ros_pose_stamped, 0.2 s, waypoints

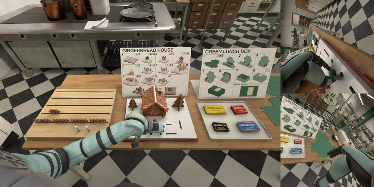R 395 -385 1277, -1 0 -100, 91 -42 -1, 81, tips 13 -10 103, 18 89 104, 3 90 105. L 426 93 891, 44 18 -88, -37 93 1, 9, tips 14 -25 104, 13 -55 105, 6 -38 53. Base. Camera 85 29 1487, 65 27 -71, 37 -93 -1
right_pose: {position: {x: 0.3953, y: -0.3853, z: 1.2765}, orientation: {x: -0.844, y: -0.536, z: 0.002, w: 0.003}}
right_gripper: {position: 0.0806}
right_thumb: {thumb_x: 0.0127, thumb_y: -0.0104, thumb_z: 0.1033}
right_index: {index_x: 0.0178, index_y: 0.0890, index_z: 0.1043}
right_middle: {middle_x: 0.0034, middle_y: 0.0896, middle_z: 0.1053}
left_pose: {position: {x: 0.4261, y: 0.0930, z: 0.8909}, orientation: {x: -0.180, y: 0.952, z: 0.052, w: 0.241}}
left_gripper: {position: 0.0093}
left_thumb: {thumb_x: 0.0139, thumb_y: -0.0247, thumb_z: 0.1041}
left_index: {index_x: 0.0135, index_y: -0.0551, index_z: 0.1054}
left_middle: {middle_x: 0.0058, middle_y: -0.0380, middle_z: 0.0530}
base: {forward: 0.0000, left: 0.0000, turn_left: 0.000}

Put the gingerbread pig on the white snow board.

right_pose: {position: {x: 0.3954, y: -0.3855, z: 1.2765}, orientation: {x: -0.844, y: -0.536, z: 0.003, w: 0.003}}
right_thumb: {thumb_x: 0.0126, thumb_y: -0.0103, thumb_z: 0.1033}
left_pose: {position: {x: 0.4263, y: 0.0928, z: 0.9054}, orientation: {x: -0.180, y: 0.952, z: 0.051, w: 0.241}}
left_gripper: {position: 0.0173}
left_thumb: {thumb_x: 0.0134, thumb_y: -0.0185, thumb_z: 0.1041}
left_index: {index_x: 0.0135, index_y: -0.0610, index_z: 0.1054}
left_middle: {middle_x: 0.0058, middle_y: -0.0365, middle_z: 0.0580}
base: {forward: -0.0001, left: 0.0001, turn_left: 0.000}
